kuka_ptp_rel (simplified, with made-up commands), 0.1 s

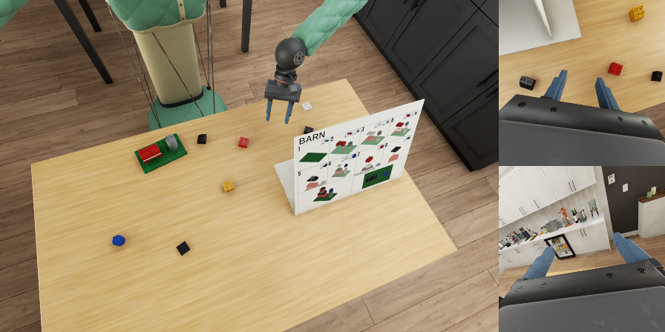R joints 55 57 -9 131 47 -75 -136, 689 -380 677, 99 15 -7, 14 -98 -14, 110. L joints 95 63 -117 133 -128 52 54, 624 221 111, 42 -25 -87, -50 -87 0, 53. Torso joints 678. Camera 1038 -110 857, -35 21 -91, 39 92 6

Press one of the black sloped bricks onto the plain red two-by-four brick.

R: PTP_REL {A1 -0.28, A2 0.04, A3 0.08, A4 0.08, A5 -0.09, A6 0.13, A7 0.03}
L: PTP_REL {A1 0.55, A2 1.95, A3 -1.12, A4 -1.44, A5 2.42, A6 -1.98, A7 -5.66}
SET_torso({t1 1.6})
